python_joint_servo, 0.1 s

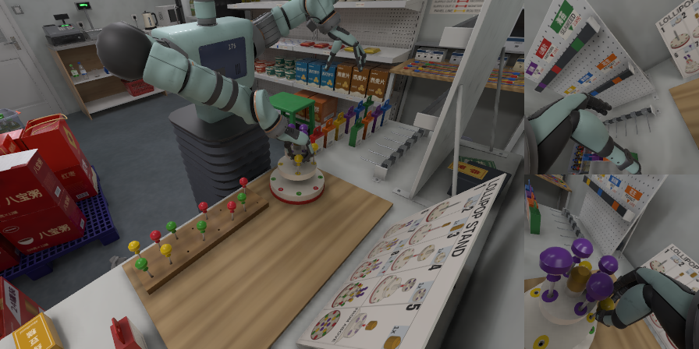R joints 102 53 -111 116 55 -33 96, 453 -47 172, -10 19 -98, 86 51 2, 23, tips 13 21 105, 18 56 105, 3 56 106. L joints 111 74 -84 130 117 -115 147, 420 202 357, 0 0 -100, -87 -50 0, 81, tips 13 10 103, 18 -89 104, 3 -90 105. Torso joints 295. Base. Camera 838 -525 577, -60 52 -61, 69 72 -7
right.servo_j([1.772, 0.924, -1.931, 2.019, 0.953, -0.578, 1.676])
right.gripper.move(0.023)
right.move_thumb(0.013, 0.021, 0.105)
right.move_index(0.018, 0.056, 0.105)
right.move_middle(0.003, 0.056, 0.106)
left.servo_j([1.938, 1.286, -1.465, 2.275, 2.049, -2.011, 2.561])
left.gripper.move(0.081)
left.move_thumb(0.013, 0.010, 0.103)
left.move_index(0.018, -0.089, 0.104)
left.move_middle(0.003, -0.090, 0.105)
torso.move(0.295)
base.move(0.000, 0.000, 0.000)

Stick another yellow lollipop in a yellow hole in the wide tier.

right.servo_j([1.772, 0.926, -1.932, 2.020, 0.953, -0.577, 1.675])
right.gripper.move(0.029)
right.move_thumb(0.013, 0.017, 0.105)
right.move_index(0.018, 0.061, 0.105)
right.move_middle(0.003, 0.062, 0.106)
